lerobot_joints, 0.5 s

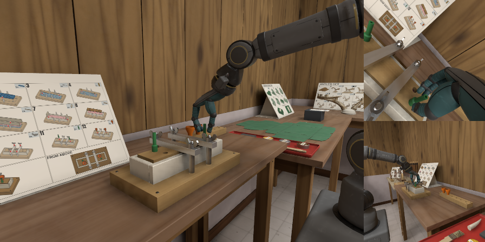R joints 37 -18 52 115 6 42 15, 432 132 110, -3 0 -100, 100 0 -3, 18, tips 12 24 104, 20 54 105, 6 55 105. Torso joints 416. Base. Camera 90 598 238, 66 -72 -18, -74 -67 -1
{"j1.pos": 37.1, "j2.pos": -17.8, "j3.pos": 51.9, "j4.pos": 115.3, "j5.pos": 5.7, "j6.pos": 41.9, "j7.pos": 14.7, "grip.pos": 22, "thumb_x.pos": 12.4, "thumb_y.pos": 23.8, "thumb_z.pos": 104.4, "index_x.pos": 19.6, "index_y.pos": 53.8, "index_z.pos": 105.4, "middle_x.pos": 5.6, "middle_y.pos": 54.6, "middle_z.pos": 105.0, "t1.pos": 416.3, "forward.pos": 0.0, "left.pos": 0.0, "turn_left.pos": 0.0}

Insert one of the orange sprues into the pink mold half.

{"j1.pos": 40.4, "j2.pos": -13.0, "j3.pos": 50.7, "j4.pos": 100.6, "j5.pos": 0.9, "j6.pos": 53.3, "j7.pos": 15.5, "grip.pos": 59, "thumb_x.pos": 12.4, "thumb_y.pos": 9.5, "thumb_z.pos": 104.4, "index_x.pos": 19.6, "index_y.pos": 68.7, "index_z.pos": 105.4, "middle_x.pos": 5.6, "middle_y.pos": 68.9, "middle_z.pos": 105.0, "t1.pos": 416.3, "forward.pos": 0.0, "left.pos": -0.2, "turn_left.pos": 0.0}
